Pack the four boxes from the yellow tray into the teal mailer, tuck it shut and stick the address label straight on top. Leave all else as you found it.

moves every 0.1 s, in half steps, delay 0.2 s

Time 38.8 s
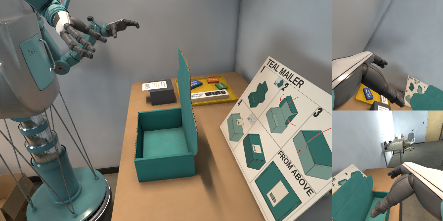C531 R449536406579562496495500400096t515488623i521606624m504606625e404475373 L449550523549516414415529456096t515512623i521394624m504394625e345592550

hold
R500494500e492482509 L500494500e498492507
R498480501e480448522 L499480498e494476521
R497464500e470424530 L497464500e492456528
R497452500e469422526 L497450503e495446528
R499444498e475434511 L500444500e499444527
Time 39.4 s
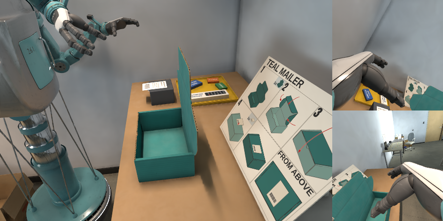C531 R449533406579562496495500400096t515488623i521606624m504606625e402470375 L449547523549516414415529457096t515512623i521394624m504394625e345590552

R498500501e500506494 L501502502498500501500
R497496503500500497500
hold
R500500500 L500500500
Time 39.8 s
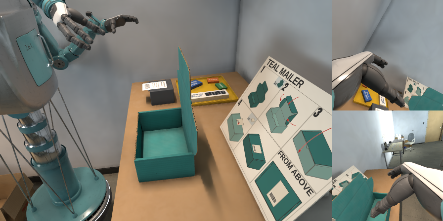C531 R449531406578562496495500400096t515488623i521606624m504606625e399463378 L448544523549515414414528456096t515512623i521394624m504394625e344586554

hold
B500498498
B502489488
B505475472
B507461458
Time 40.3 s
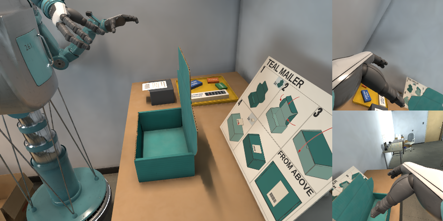C531 R449530405579561496495500400096t515488623i521606624m504606625e399463378 L449544522548515414414528457096t515512623i521394624m504394625e345586553

B507454451
B507457454
B505468465
B503484482
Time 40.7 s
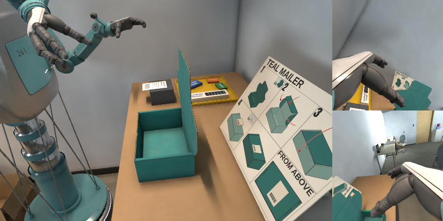C531 R445531373577562486482500402096t515488623i521606624m504606625e393463356 L460544489537515408409528469096t515512623i521394624m504394625e359586537

B505498490
B516506482
B530509464
B542509449
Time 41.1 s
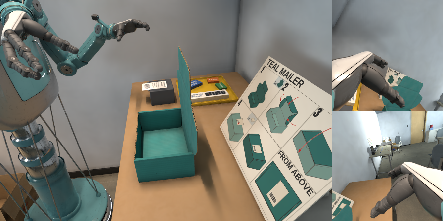C531 R442531361577561482477500403096t515488623i521606624m504606625e388463343 L464544475531515406408528474096t515512623i521394624m504394625e368586526

B550509440
B554509436
B552509438
B545509446
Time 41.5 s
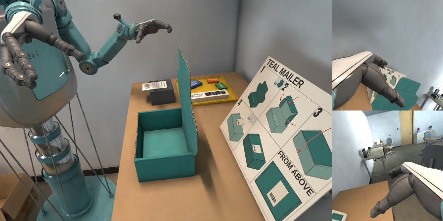C531 R448531348572561469461500408096t515488623i521606624m504606625e391463340 L488544458515515402405528489096t515512623i521394624m504394625e396586524

B534507458
B521504473
B508501490
hold
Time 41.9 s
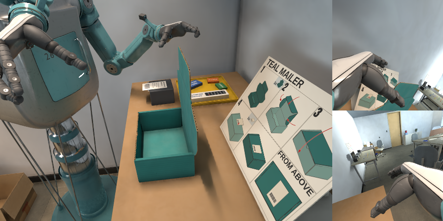C531 R451531335567562458447500415096t515488623i521606624m504606625e393463335 L508544437500515401404528504096t515512623i521394624m504394625e430586516

hold
hold
hold
hold
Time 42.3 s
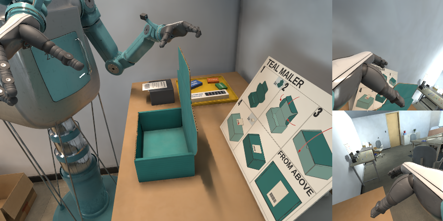C531 R450530335567561458446500416096t515488623i521606624m504606625e393463335 L507544436499515401404528505096t515512623i521394624m504394625e433586515

hold
hold
R500502500
R497508500506502500500
R490520501515506503500
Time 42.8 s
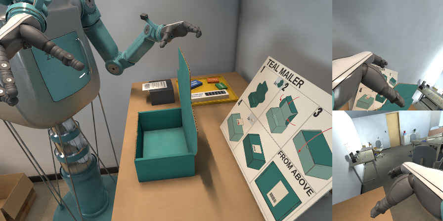C531 R450531334566561458446500416096t515488623i521606624m504606625e393463335 L508544436499515401404528505096t515512623i521394624m504394625e433586515

R481532503525508505500e484506487
R477544507535512504500e477506485
R472552516545516504500e472512479
R468560527555520503500e467518473
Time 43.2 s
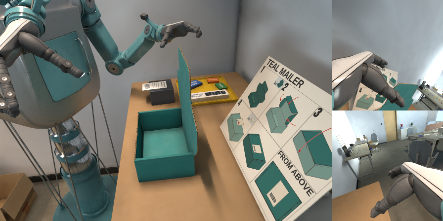C531 R447536335563568463442510419096t515488623i521606624m504606625e391464333 L508544436499515401404528505096t515512623i521394624m504394625e433586515

R467562541565524503500e461524470
R469560560575530499500e456530466
R475550579584534494500e452534465
R488532594592538491500e448540463
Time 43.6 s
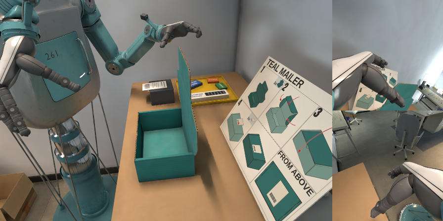C531 R440549343558580486430540441096t515488623i521606624m504606625e385468327 L508544436499515401404528505096t515512623i521394624m504394625e433586515

R501508604599544487500e443548464
R521482605604552483500e443558464
R543452595608560480500e442564465
R561424572613566478500e440570469
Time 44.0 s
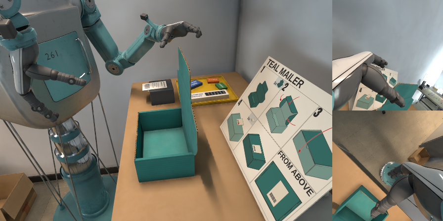C531 R439554365567572521426567504096t515488623i521606624m504606625e374476320 L508544436499515401404528505096t515512623i521394624m504394625e433586515

R572400539613572478500e441576474
R578390497612578481500e444586477
R579392451611584485500e445592481
R573410410610588491500e451596489
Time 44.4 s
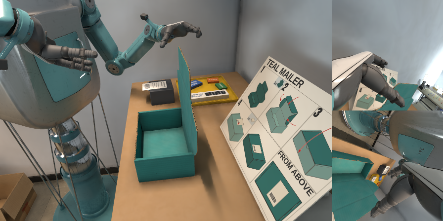C531 R454535378589538525460539583096t515488623i521606624m504606625e362489314 L508544436499515401404528505096t515512623i521394624m504394625e433586515

R559440377609588499500
R542478357604586509500
R524520354601580517500e470596507 Le498498501
R504560366597574525500e476602512
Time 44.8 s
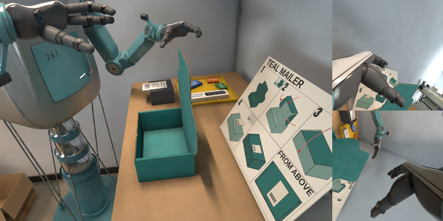C531 R467519360596527492515473595096t515488623i521606624m504606625e353508312 L508544436499515401404528505096t515512623i521394624m504394625e433586515

R490596388592566535500e482594515
R477610420586558540500e487584519
R470610452580548540500e495574519
R469598479573540538500e501560517
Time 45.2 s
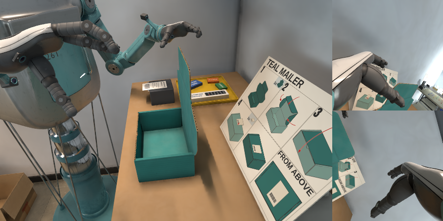C531 R468535329573563474568431525096t515488623i521606624m504606625e347527314 L508544436499515401404528505096t515512623i521394624m504394625e433586515

R469588497566534536500e506550516
R468578511558528535500e507544515
R470568520551520533500e509536514
R472556526543514529500e509530511
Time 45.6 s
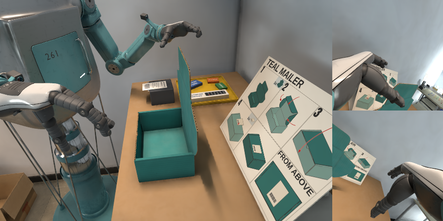C531 R460556326548588498584454470096t515488623i521606624m504606625e347541318 L508544436499515401404528505096t515512623i521394624m504394625e433586515

R476542528535510526500e509524508
R481532524527508519500e508518506
R486522517519506513500e504512505
R490514513511502509500e503508503
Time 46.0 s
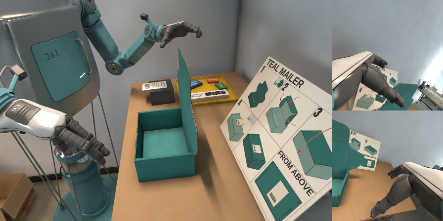C531 R454567333530593522586483452096t515488623i521606624m504606625e349548321 L508544436499515401404528505096t515512623i521394624m504394625e433586515

hold
R500500500501500502500
hold
hold
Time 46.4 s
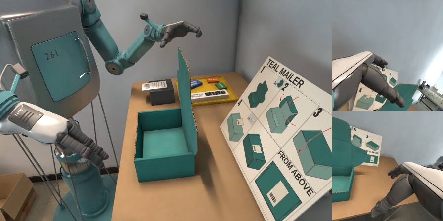C531 R452570335526592528586492450096t515488623i521606624m504606625e350550321 L508544436499515401404528505096t515512623i521394624m504394625e433586515

R500500500 L503500503505502496500t500499500i500501500m500501500
L506500510509506492500t500494501i500506501m500507500
L511502517517512489500t500489501i500511501m500512500
L515506524523514484500t500485501i500514501m500512500
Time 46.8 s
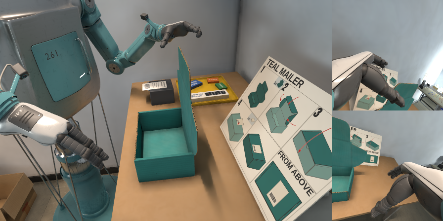C531 R452570335525592529586492449096t515488623i521606624m504606625e350550321 L508544437499517402405530507096t515511623i521395625m504394625e433585515

L520514530526516481500t500491500i500508500m500506500
L524520535526516481500t500490501i500506501m500503500
L526528541527516482500t500498500i500501500m500502500
L527538545527516482500t500494500i500502500
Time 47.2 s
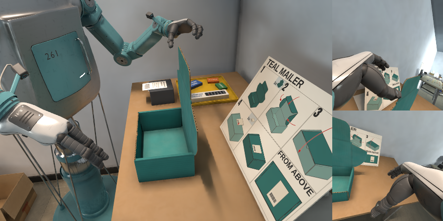C531 R452570335526592529586492449096t515488623i521606624m504606625e350550321 L511546441492531405410538520075t515498624i521409626m504406625e441579526

L529546546527516480500t500485499i500509500m500505500
L531556547527516480500t500501500i500501500m500503500
L533564548526516481500
L531566547526518481500
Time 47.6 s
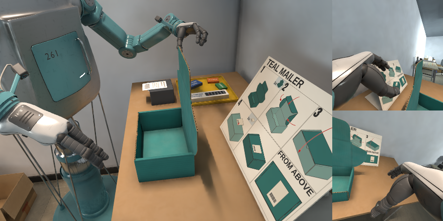C531 R452570335526592529586492449096t515488623i521606624m504606625e350550321 L517556452487553416420545541059t515487624i521415626m504410625e447572533

L529566544527516480500
L526564541527516480500
L524560538527516480500
L523558533529516481500
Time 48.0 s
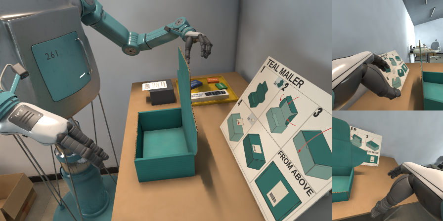C531 R452570335525592529586492449096t515488623i521606624m504606625e350550321 L524571462486570430433546559068t515494625i521412626m504411625e451569534

L520554530529516481500
L518550527527516480500
L518546524527516480500
L516544523526516481500
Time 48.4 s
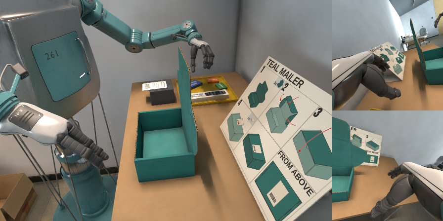C531 R452570335525592529586492449096t515488623i521606624m504606625e350550321 L529584470490584447448541575068t515494625i521412626m504411625e455566534

L515542521526516481500
L514540520527516480500
L513536518529516481500
L511534517529516481500
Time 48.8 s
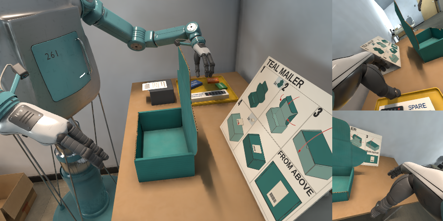C531 R452570335525592529586492449096t515488623i521606624m504606625e350550321 L532594476498593465464532587068t515494625i521412626m504411625e459563532

L511532517526516481500
L512530514526516481500
L510530512526516481500
L507528512524516482500
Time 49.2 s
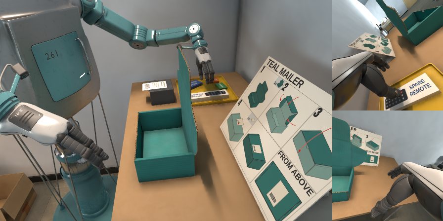C531 R452570335525592529586492449096t515488623i521606624m504606625e350550321 L535601480509598484479518596068t515494625i521412626m504411625e461561532

L506518510518512485500
L505512506512508490500
L501506502507504496500
hold
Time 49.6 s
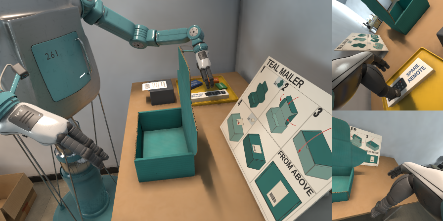C531 R452570335525592529586492449096t515488623i521606624m504606625e350550321 L537606483520598498490504599068t515494625i521412626m504411625e462561531

L500500500
hold
L500502500
L500510500
L500522500
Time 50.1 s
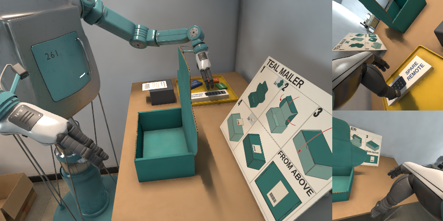C531 R452570335525592529586492449096t515488623i521606624m504606625e350550321 L538607483521598500491502600068t515494625i521412626m504411625e462560531

L500538500
L501550502
L501552502
L502546499
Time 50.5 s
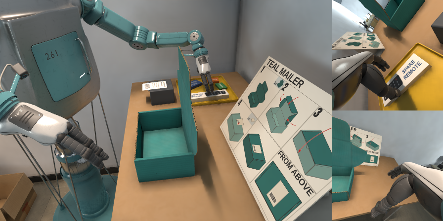C531 R452570335525592529586492449096t515488623i521606624m504606625e350550321 L538613483520598499491502600068t515494625i521412626m504411625e462562530

L500536500
L500526500
L500514500
hold
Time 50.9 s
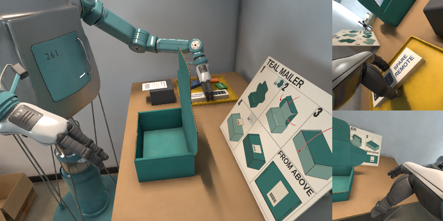C531 R452570335525592529586492449096t515488623i521606624m504606625e350550321 L538622483520598499491502600068t515494625i521412626m504411625e462564526

hold
L500502500t500499500i500501500m500503500
Lt500493500i500506500m500508500
Lt500490500i500510500m500512500
Lt500490500i500510500m500512500
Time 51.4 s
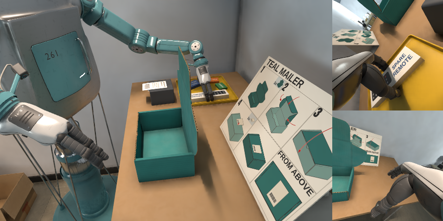C531 R452570335525592529586492449096t515488623i521606624m504606625e350550321 L538623483520598500491502600067t515494625i521412626m504412625e462565526

Lt500490500i500511500m500512500
Lt500501500i500502500m500500499
L500502500499500498500t501494499i500502499m500500499
Lt501487499i500505499m500502499
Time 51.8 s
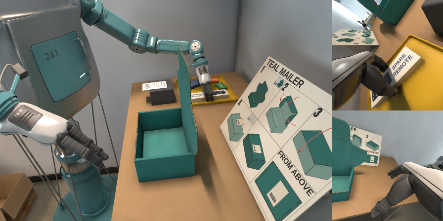C531 R452570335525592529586492449096t515488623i521606624m504606625e350550321 L538623483520598500491502600051t515489625i521423626m504423626e462565526

L500500500t501483498i500508498m500504499
L502488499m500505499
L503474500500496500500t501483498i500511499m500508499
L502446499501490502500i499511499
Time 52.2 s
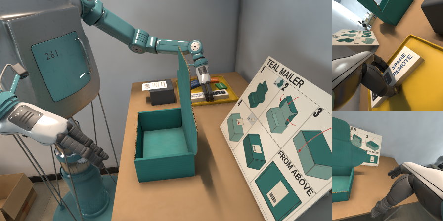C531 R452570335525592529586492449096t515488623i521606624m504606625e350550321 L538623483521598500491502600050t515487624i521422625m504422625e462565526

L495424494501484504500
L472418492502476509500
L446424488502472512500
L425436482502472512500
